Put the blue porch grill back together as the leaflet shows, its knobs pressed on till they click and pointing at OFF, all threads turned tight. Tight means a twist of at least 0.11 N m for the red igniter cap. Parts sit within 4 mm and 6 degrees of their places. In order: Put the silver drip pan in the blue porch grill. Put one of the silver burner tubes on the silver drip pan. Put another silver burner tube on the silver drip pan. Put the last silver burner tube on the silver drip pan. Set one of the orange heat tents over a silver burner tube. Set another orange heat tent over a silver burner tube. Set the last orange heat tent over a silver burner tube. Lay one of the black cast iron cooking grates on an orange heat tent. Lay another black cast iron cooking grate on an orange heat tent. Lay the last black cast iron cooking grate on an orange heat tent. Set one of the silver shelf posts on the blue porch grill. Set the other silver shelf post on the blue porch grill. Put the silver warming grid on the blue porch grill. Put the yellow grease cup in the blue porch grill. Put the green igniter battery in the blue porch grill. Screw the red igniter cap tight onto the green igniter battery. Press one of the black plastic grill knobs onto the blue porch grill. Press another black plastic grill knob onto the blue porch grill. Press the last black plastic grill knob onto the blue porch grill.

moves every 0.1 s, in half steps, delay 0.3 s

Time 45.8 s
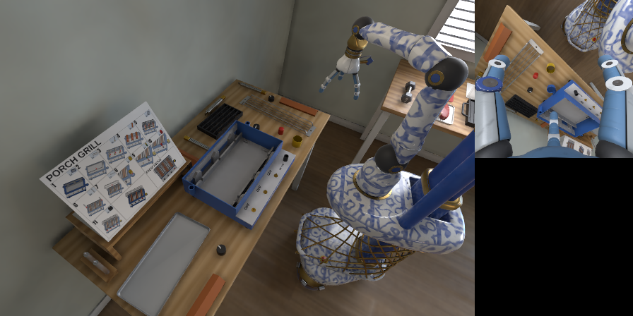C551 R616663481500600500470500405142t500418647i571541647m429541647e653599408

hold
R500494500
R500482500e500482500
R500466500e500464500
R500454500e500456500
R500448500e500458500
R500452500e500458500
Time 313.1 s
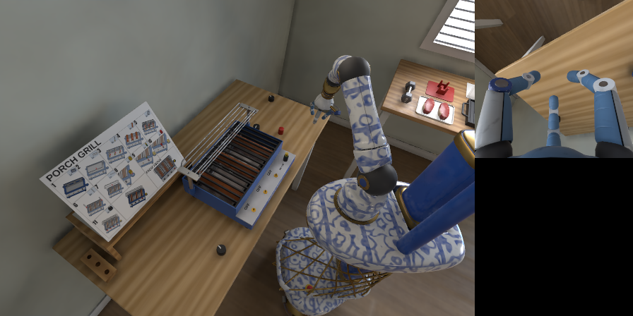C551 R607721498497599510400498492050t500467647i528516647m471516646e593612427

R386534509493446495500
R388534508493446495500
R409528505493456497500
R434520503496468498500
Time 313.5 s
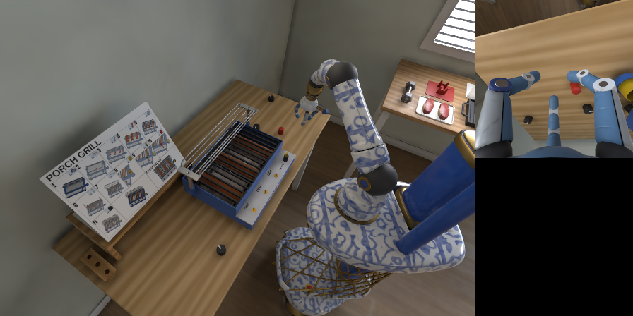C551 R591726499498600506406500465050t500467647i528516647m471516646e588617429

R462510504498482499500
R480504500500492500500
hold
hold
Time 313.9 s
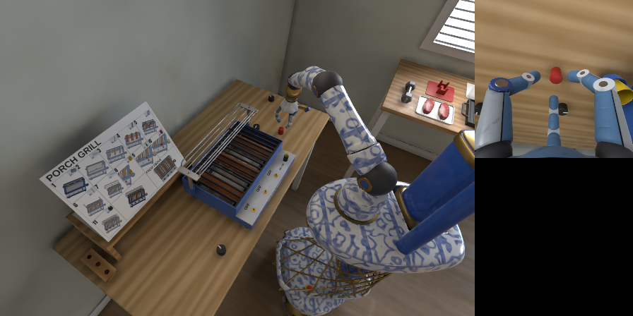C551 R570732500500600500424500435050t500467647i528516647m471516646e580628431

R502500501500500500500
hold
hold
hold
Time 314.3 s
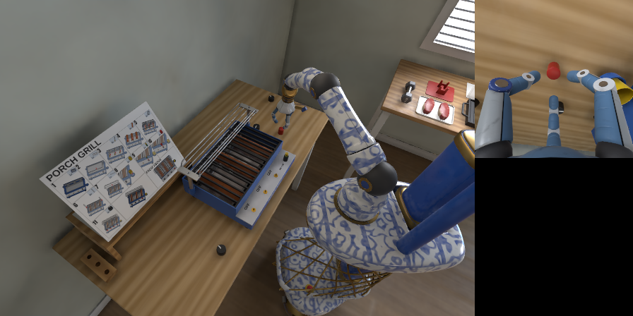C551 R568732500500600500425500434050t500467647i528516647m471516646e580628431

R500514500499500502500e497510503
R502530501e495520507
R502538501
R500536500
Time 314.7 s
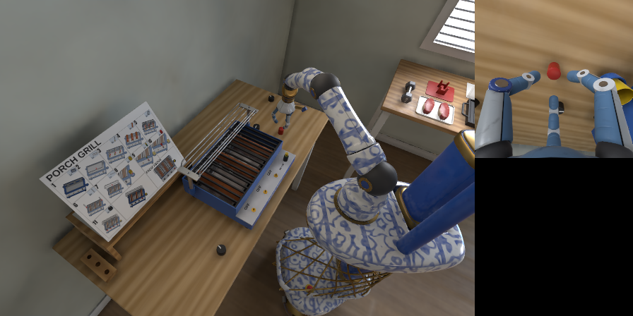C551 R568733500500600500425500434050t500467647i528516647m471516646e580628431

R500536500
R500532500
R500520500
hold
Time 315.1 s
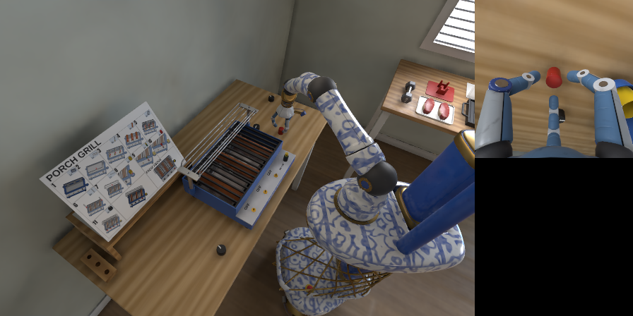C551 R568741500500600500425499434050t500467647i528516647m471516646e579633433

hold
Rt500503500i497499500m502499500
R500500500t500505500i495497500m504498500
Rt500505500m504498500
Rt500505500i496497500m504498500
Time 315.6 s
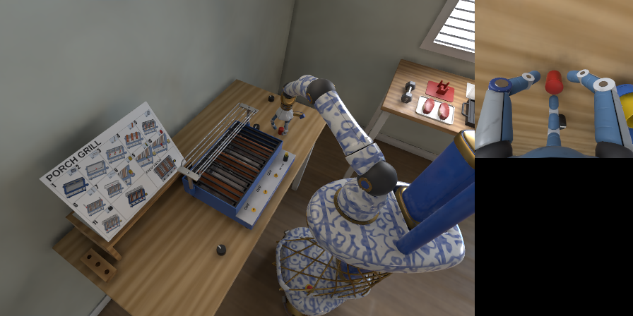C551 R568744500500600500425500434049t500467647i528516647m471516646e579636434

Rt500505500i495497500m504498500
Rt500505500m504498500
Rt500505500i495497500m504498500
Rt500505500i495497500m504498500
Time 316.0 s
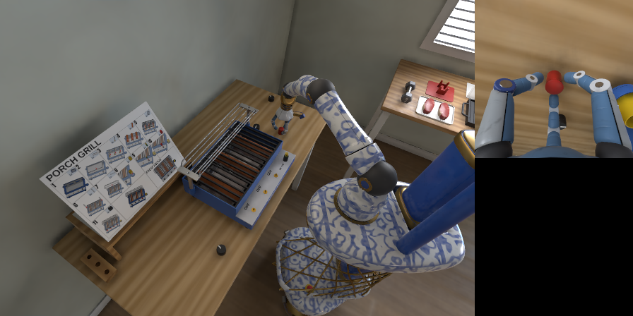C551 R568744500500600500425500434038t500473647i523513647m476514646e579636434

Rt500505500i495497500m504498500
Rt500501500i499500500m504497500
Rt500504498i494497497m505497498
Rt500511495i485491492m514492493
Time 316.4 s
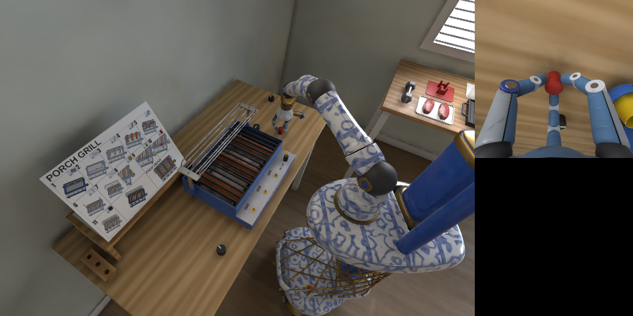C551 R568744500500600500425500434027t500480647i518510647m480512647e579636434

Rt500517492i478487487m521488488
Rt500514494i482490490m516491491
Rt500513494
hold
hold
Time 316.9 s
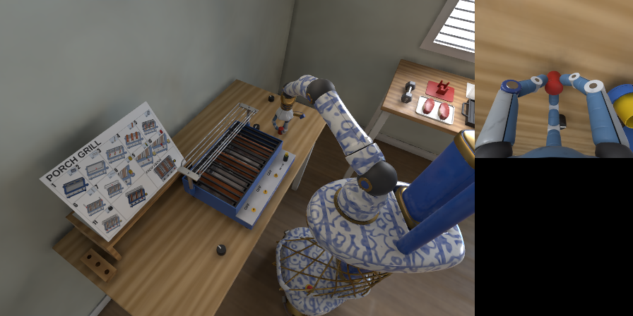C551 R568744500500600500425500434024t500481646i517509646m481510646e579636434

R499468497500498500500
R498436490500494500500
R490418461500482500500
R483414432500468500500t500514494i482489490m518491491
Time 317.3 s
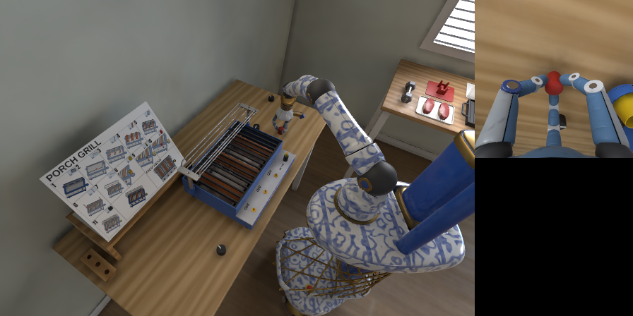C551 R568742500500600500426500433024t500481646i517510646m481510646e579634433

R478412413498458499500
R479416405498452499500t500515492i479488488m520490489
R481420401498450499500t500517491i477487486m522488487e512410418
R484422398498450499500t500518491i476487485e517418416
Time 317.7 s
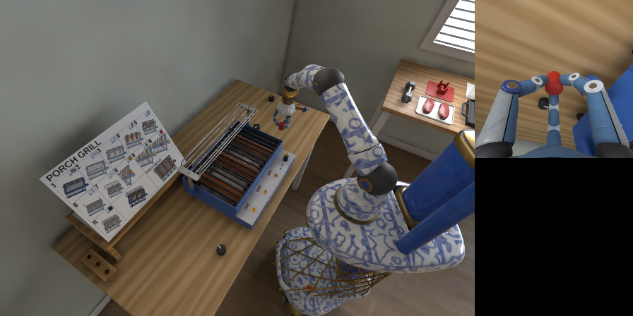C551 R565724488499600501441500419024t500481646i517509646m482511646e580614422

R487434391498446499500m523487486
R493450382496440498500
R499472376496436498500
R504492380498436499500
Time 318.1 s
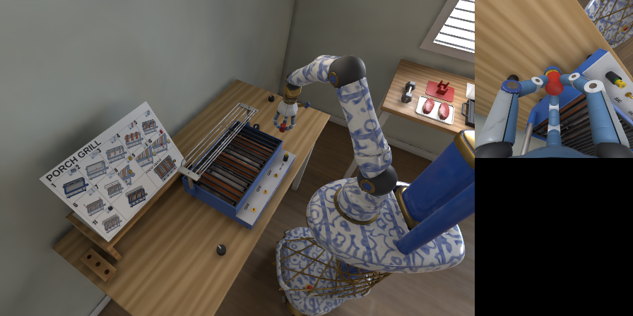C551 R562708466499600501475501403023t500482646i517510646m482511646e584596404

R505506400497446501500
R507510427496462500500
R504508458496478498500
R501504481498488499500t500515493i479488487m520489489
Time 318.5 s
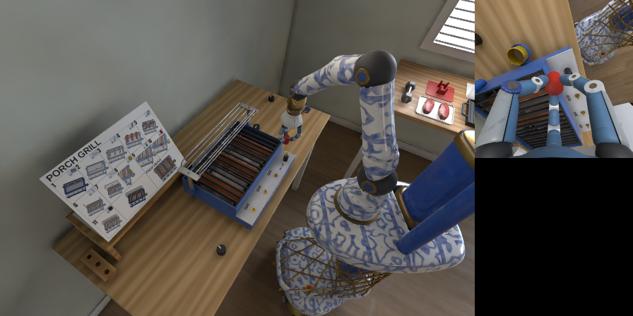C551 R563705441499600501519501402023t500482646i517510646m482511646e593586390

Rt500511495i482490491m516491492
R501500498i482490490
hold
hold
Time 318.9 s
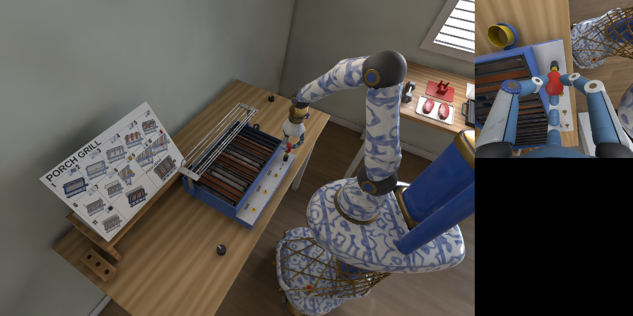C551 R563706435500600499531500405023t500482646i517510646m482511646e594585388

hold
R500512500504506495500
R500524500506508492500
R500530500504506495500
R502534501503502499500
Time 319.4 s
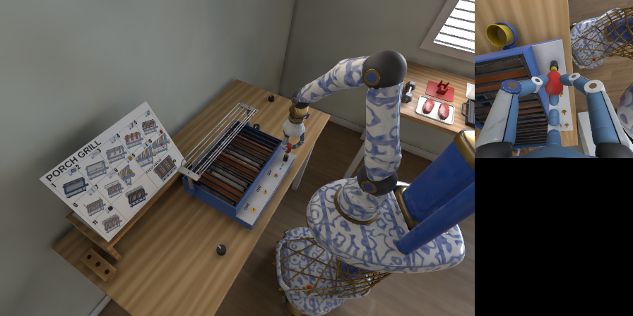C551 R564707435501600500529500404024t500481646i517509647m482511646e593585388

R503536499
R500534500
R498522499e495508517
hold
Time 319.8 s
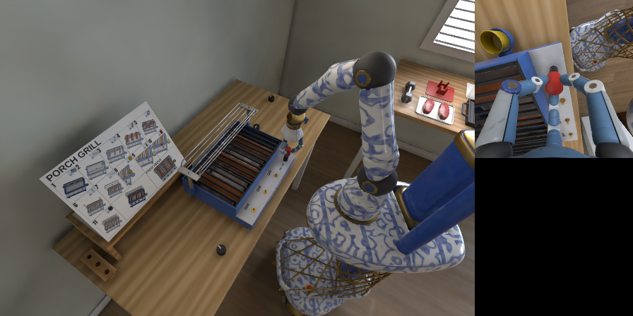C551 R564715435503600502526501404024t500481646i517509647m482511646e589588392

Rt500513494i480490489m517491491
Rt500516493i478489488m519490490
Rt500517491i476488485m521489488
Rt500518491i475487485m522488488
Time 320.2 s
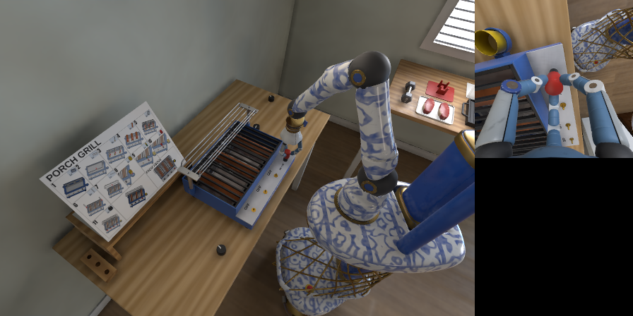C551 R564717435503600502526501404023t500481646i517509646m482510645e588589394

R500502500500504500500
R500502500500520500500m522488487
R500502500500542500500
R501502498500568500500
R501502498500588500500
R501502498500598500500
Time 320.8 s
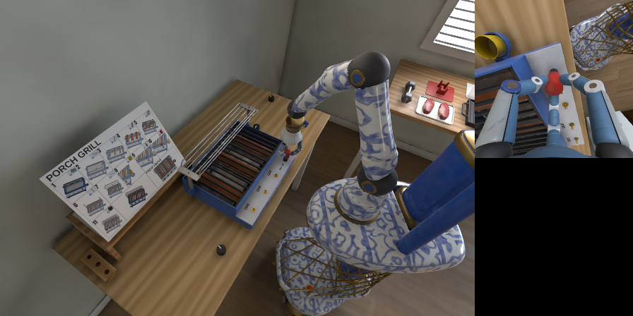C551 R564717435503600502511501401023t500481646i517509646m482511645e587589393

R501502498500600500500
R501502498500600500500
R500502496500600500500
R500502496500600500500e476508486
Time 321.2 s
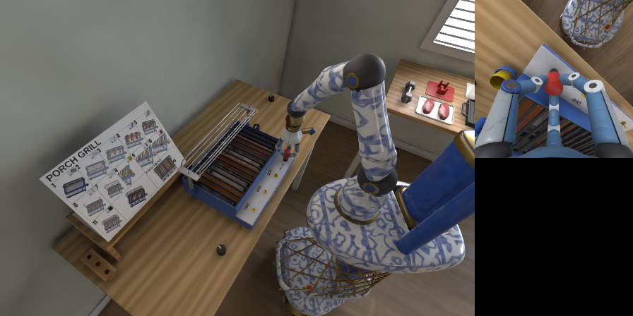C551 R564717435503600499446501416023t500481646i517509646m482511645e584590392

R500502496500600500500
R500502496500600500500
R500502496500600500500
R499502497500600500500
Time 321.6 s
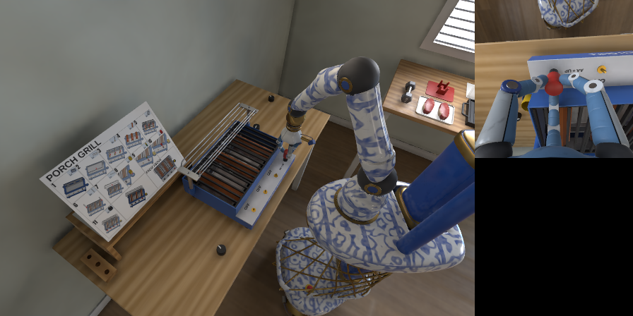C551 R564717435502600498406501466023t500481646i517509646m482510645e581590390

R499502497500600500500
R497502497499600502500
R497502497499600502500e475508483
R497502497500600500500i475488485
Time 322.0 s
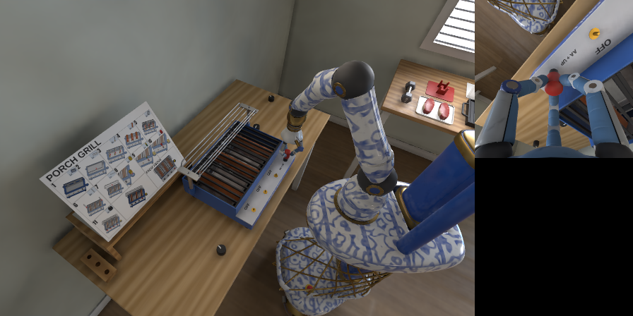C551 R564717435500600497407501538023t500481646i517509646m482510645e577591387

R497502497500600500500
R497502497499600502500
R497502497499598502500
R497502497500598500500
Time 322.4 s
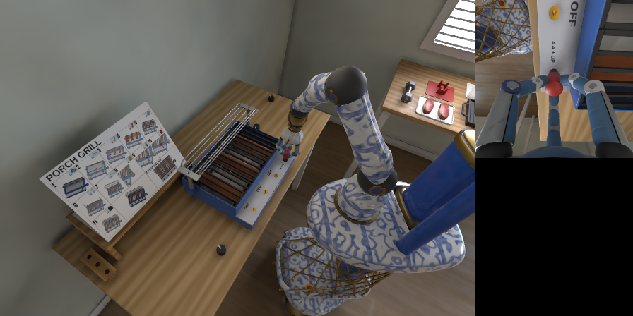C551 R564717435497600499466500594023t500482646i516510646m481511646e571593382

R496502498500600500500e466520473
R496502498500602500500
R496502498499600502500
R496502498499600502500
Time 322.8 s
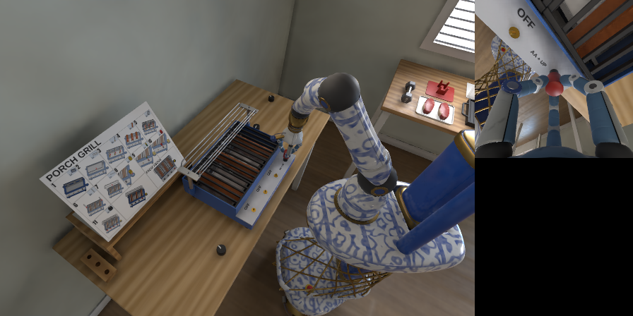C551 R563717435497600501528500596023t500482646i516510646m481511646e567595379

R496502498500600500500
R496502498500598500500e460532471
R498500499502598501500
R498500499502600501500
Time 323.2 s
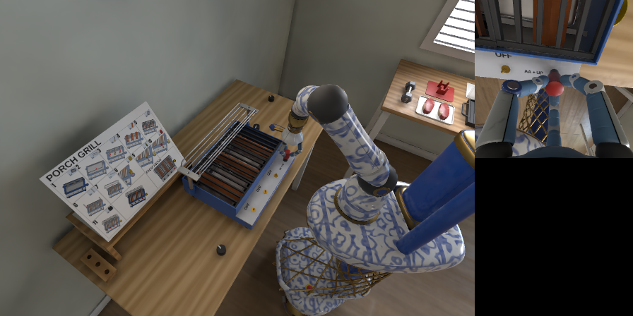C551 R563718435498600503590501543023t500482645i517510646m482511646e558601372

R498502499499600502500
R498502499499600502500
R498500499500600500500e467542480
R499500497500600500500
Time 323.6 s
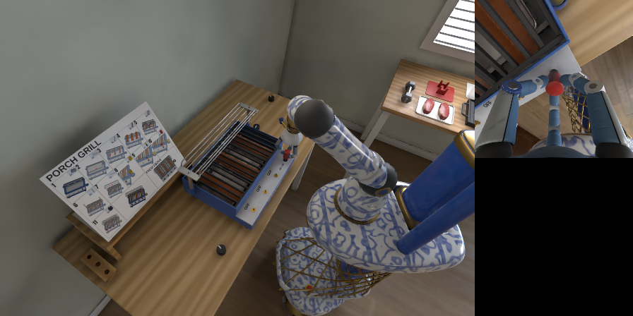C551 R564718435500600504596501471023t500482646i517510647m482511645e551609367

R499500497502600501500
R499500497501600503500
R499500497499592502500e477536493
R498500499500558500500
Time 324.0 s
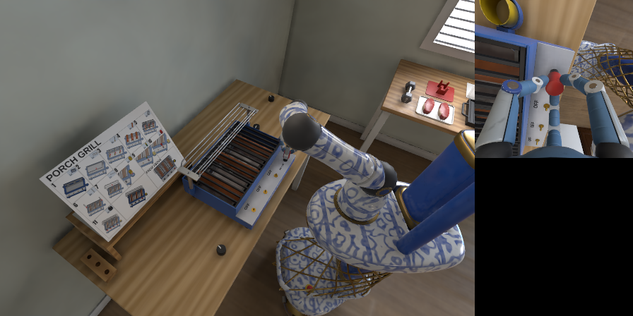C551 R564718436503600503551501414023t500482646i517510647m482511645e545617364

R496500498500522500500i474488484m522488488
hold
hold
Rt500513494i480491489m517491492
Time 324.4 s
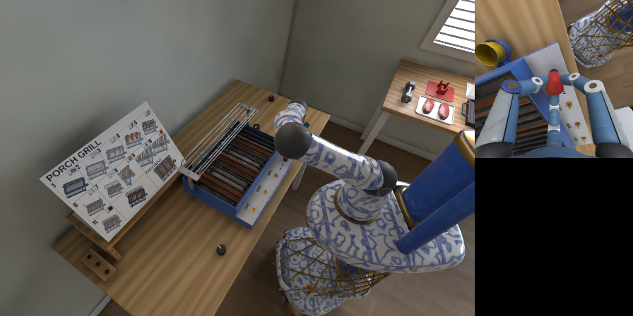C551 R564718435504600502509502400023t500482646i517509647m482511645e542622363

Rt500504498i493497497m506497498
Rt500499500i501500500m499500500
Rt500499500i501501500m499500500
Rt500499500i501501500m498501500
Rt500498500m498501500
Rt500494499i505504499m495503500
Rt500492500i506505499m495503500
Rt500494500
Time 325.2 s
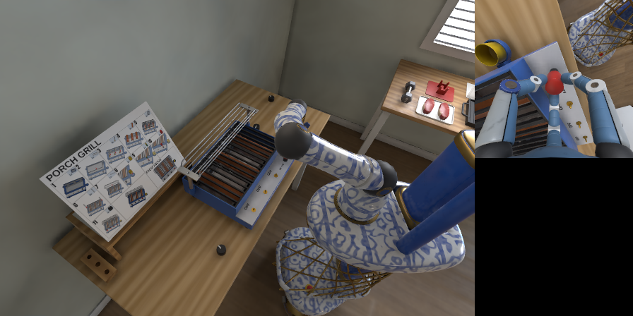C551 R564718435504600502509501400029t500479646i521510647m481512646e542622363

Ri502502500m498501501
hold
hold
R502500501498478499500
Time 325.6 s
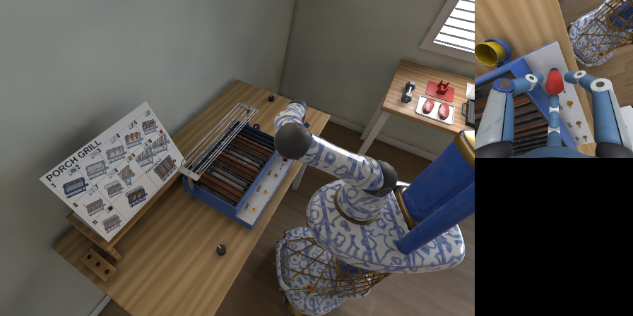C551 R564718435503600502509501400042t500471646i526515646m476515646e542622363

R502500501498452499500
R500500500498424499500
R501500498496404498500
R500500500496394498500e521468513
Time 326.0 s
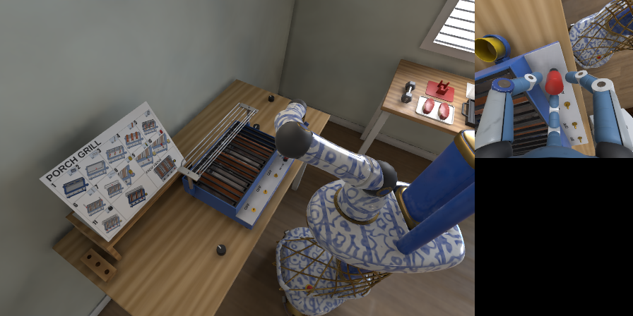C551 R564718435504600501526500404042t500471646i526515646m475515647e543620364

R500500500496392498500
R500498500496392498500
R500498500496392498500
R500500500496392498500
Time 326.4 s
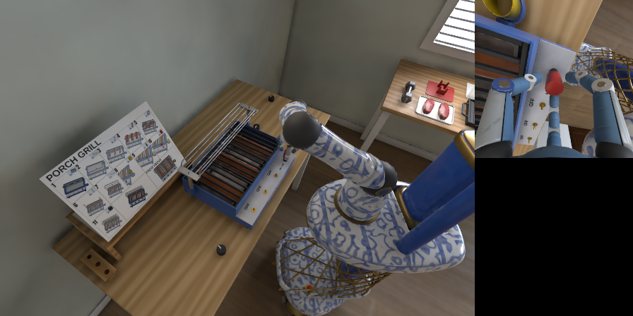C551 R564718435503600502580498440042t500471646i526515646m475515647e546615366

R500500500496392498500e529470519
R502500501496394498500
R500500500496392498500
R500500500496392498500
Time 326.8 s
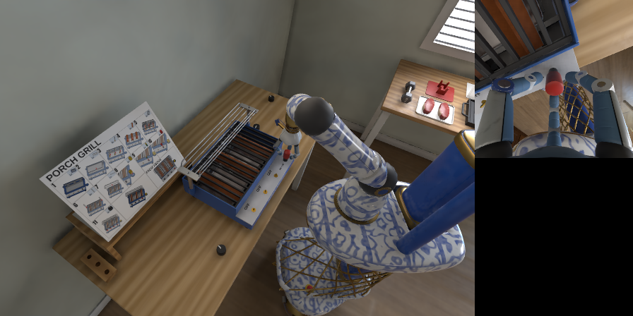C551 R564718435503600502596496526042t500471646i526515646m475515647e554605371

R500498500496392498500
R500498500496392498500
R500500500494394498500
R500500500494394498500e528486520
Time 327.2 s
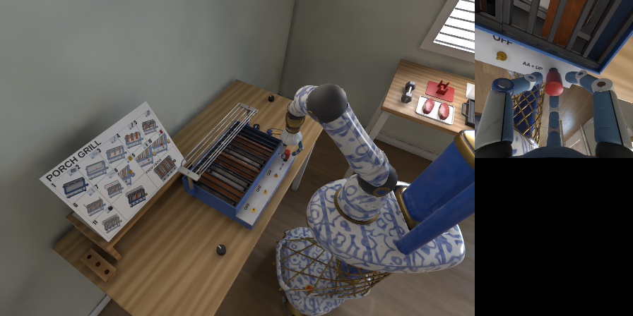C551 R564718435503600502556497583042t500471646i526515646m475515647e560600375

R499500502496392498500
R500500500496392498500i502500501
R500500500496394498500
R500500500496394498500
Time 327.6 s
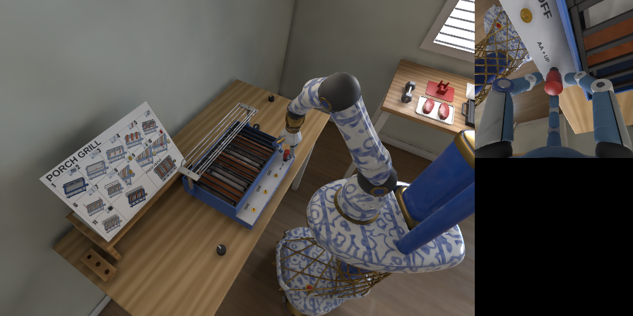C551 R564718435503600502469499595042t500471646i524515646m475515647e569594381

R500500500495392496500
R500500500495392496500
R500500500496392498500i499500500
R502500501496394500500e522492516
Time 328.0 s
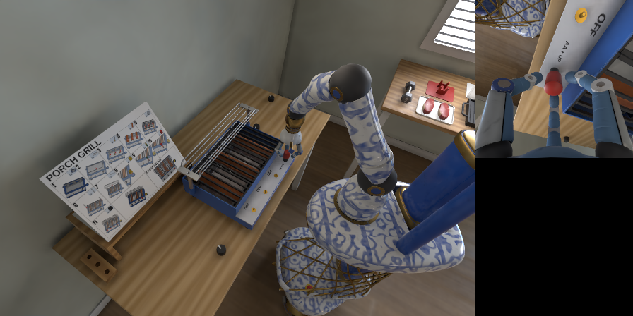C551 R564718435504600502410502543042t500471646i526515647m475515647e576592385

R502500501494394498500
R498500499494394498500
R498500499496392498500m499501500
R500500500496392498500
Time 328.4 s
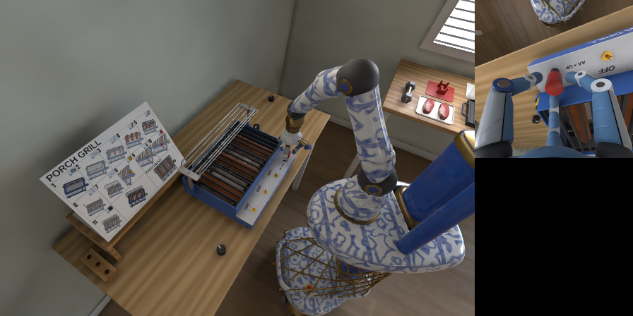C551 R564718435504600502406504465041t500471646i525515647m476514647e581590389

R500500500496394498500m498502500
R500500500496392498500m499501500
R500500500494392498500
R500500500494392498500
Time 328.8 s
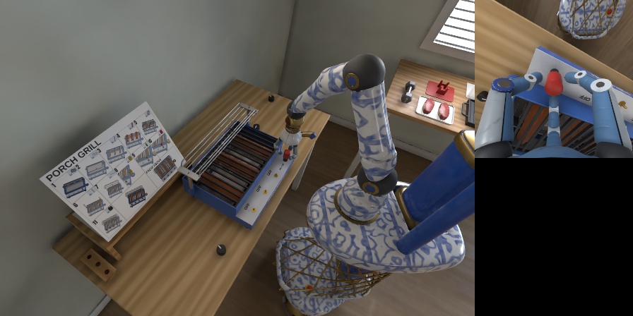C551 R564718435503600502461503408042t500471646i525515647m475515646e586589393

R500500500496400498500
R502500501498438499500
R502500501500478500500
R500500500
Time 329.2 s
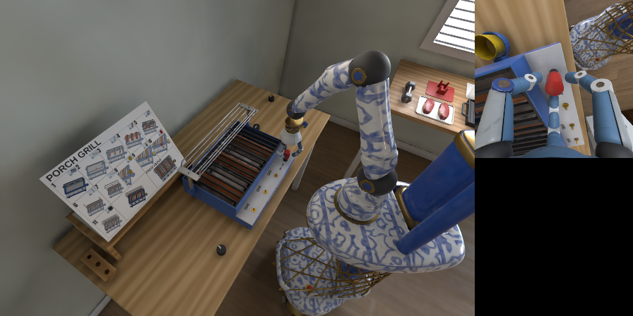C551 R564718435504600502538500407042t500471646i525515647m475515646e590589397

hold
Rt500502500i497498500m502498500
Rt500504500i495497500m504497500
hold
Rt500504500i495497499m504498500
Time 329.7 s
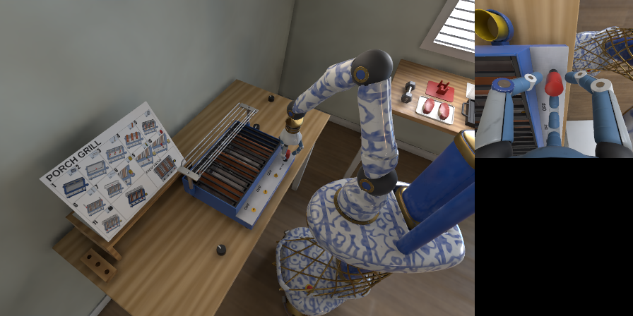C551 R564718435504600502547500412042t500471646i524515647m475515646e591589397

Rt500504500i495497499m504498500
Rt500504500i496497500m504498500
Rt500504500i501500500m504498500
Rt500504501i501500500m500500499
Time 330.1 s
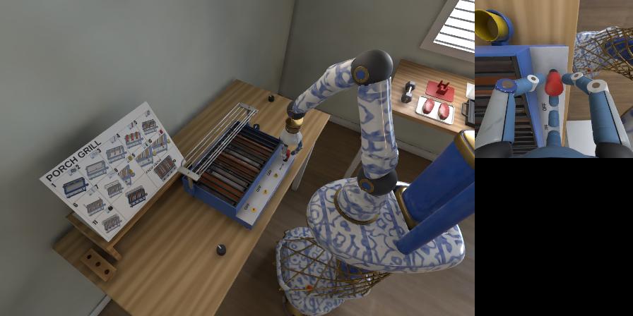C551 R564718435504600502546500411031t500476646i519512647m479512647e591589397

Rt500500499i498499499m502499499
Rt500506497i488493495m510494495
Rt500512494i481489491m518489491
Rt500514494i481489490m519489490
Rt500511495i485492492m516492492
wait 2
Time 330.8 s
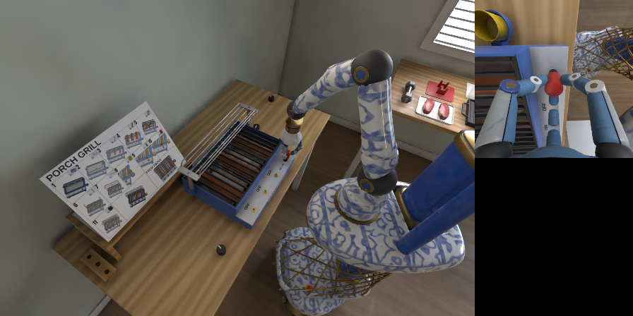C551 R564718435504600502546500411024t500480646i517509646m482510646e591589397

R500498500500522500500e510500506
R500498500502546501500
R500498500504572502500
R500498500504592502500i483492492m516490492
R500498500504600502500
R500498500504602502500t500513494i481491490m518489490
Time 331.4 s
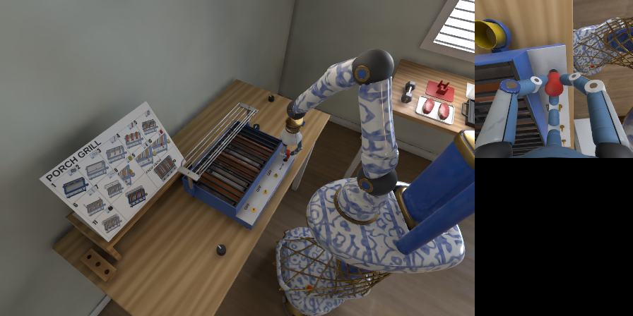C551 R564718435504600502525501403024t500480646i517509646m482511646e591589397

R500498500504602502500t500514493i479490488m520488489
R500498500504602502500t500515492i478489487m521487488
R500498500504602502500t500515493
R500498500506602502500
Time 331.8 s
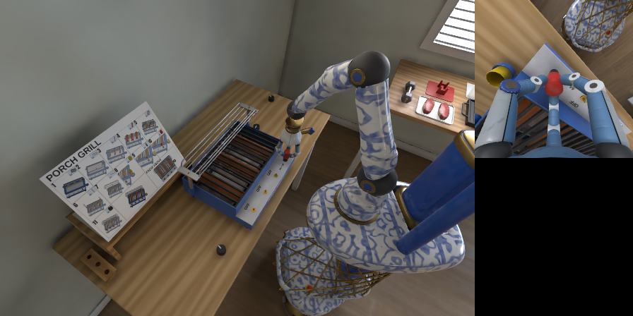C551 R564718435504600501452503412024t500480646i517509646m482510646e587589394

R499498502506602500500
R499498502504602502500
R499498502504602502500
R499498502504602502500
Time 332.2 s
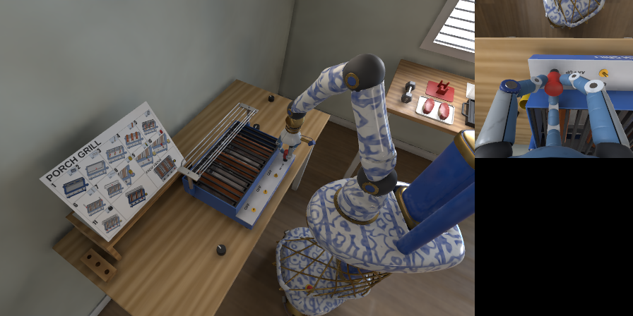C551 R564718435503600502405503470024t500480646i517509646m482510646e583590391

R499498502504602502500
R502498501504602500500t500516492i478491488e471508477
R502498501504602500500
R500498500506602502500
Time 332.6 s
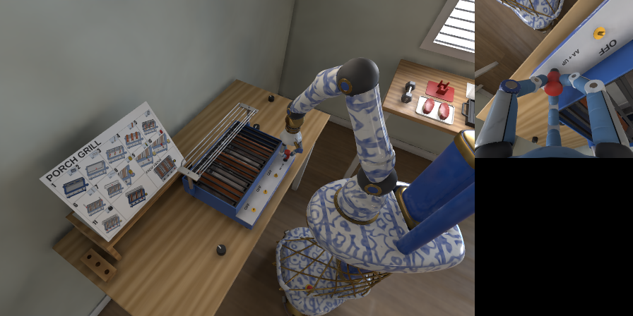C551 R564718435503600501411502545024t500480646i517509646m482509646e578591388

R502498501506602502500
R502498501504602500500
R500498500504602500500
R502498501504602502500
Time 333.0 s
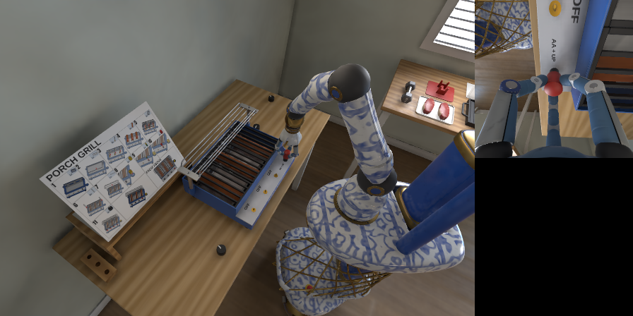C551 R564718435503600502466500594024t500480646i517509646m482509646e573593383

R502498501504602502500e464518477
R502498501504602502500
R500498500504602500500
R500498500504602500500
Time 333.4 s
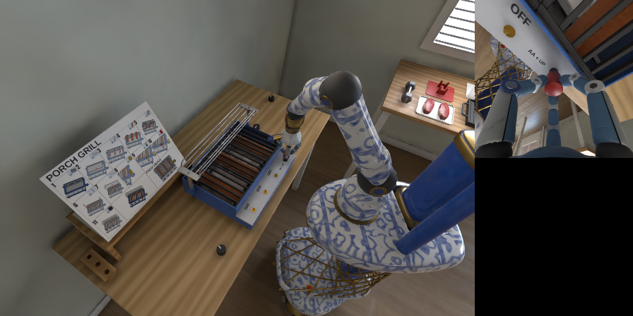C551 R564718435503600501541498591024t500480646i517510646m482509647e566596379

R500498500504602502500
R501498498504602502500
R501498498504602502500
R500498500504602500500e466534473
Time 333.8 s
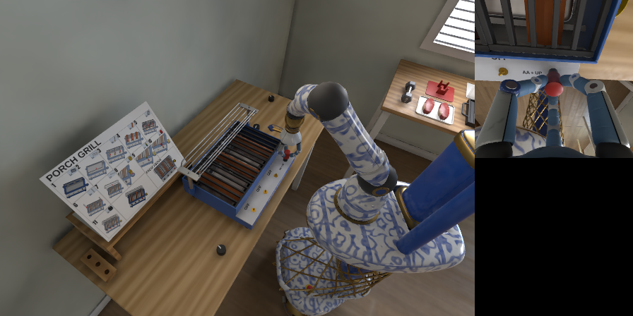C551 R564719435504600501593496537024t500481645i516510646m481509647e558601374

R500498500504600500500
R500496500504600502500i479489488m522488487
R501498498506602502500
R498498499504602502500e468538478
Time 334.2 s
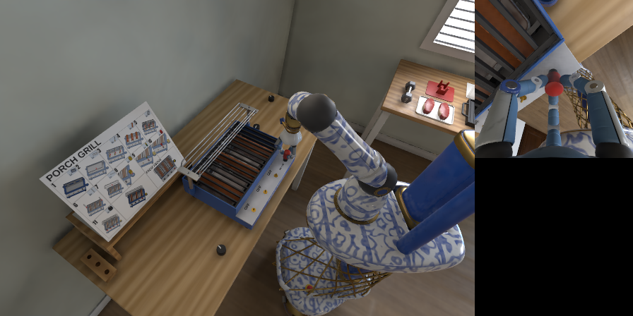C551 R564719435504600501592497462024t500481645i517510646m482510647e551608369

R498496499504604502500e462550476
R498496499504596502500
R498496499502558501500
R500498500500520500500
